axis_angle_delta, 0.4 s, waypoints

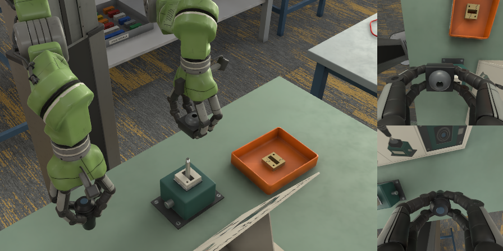R 394 -405 161, 0 0 -100, -40 -91 0, 12, tips 19 -14 145, 18 15 145, -18 14 145, -18 -13 145. L 423 -94 165, 0 1 -100, 97 -26 -1, 47, tips 19 31 146, 18 -32 146, -18 -32 146, -18 31 146. Base. Camera 854 -740 827, -43 62 -65, 82 57 0

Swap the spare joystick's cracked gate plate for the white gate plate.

right position: 0.0 0.0 0.0; rotation: 0.98 -0.20 0.01 0.1; gripper: 0.0; thumb: -0.2 2.0 -1.0; index: 0.8 -3.0 -1.6; middle: 0.8 -2.8 -1.5; ring: 0.8 2.7 -1.5
left position: 3.7 -7.8 0.0; rotation: -0.85 -0.53 -0.02 0.4; gripper: 3.2; thumb: 0.0 -3.6 -1.5; index: 0.0 4.9 -2.6; middle: 0.0 4.9 -2.6; ring: 0.0 -4.9 -2.6
base: 0.0 0.0 0.0
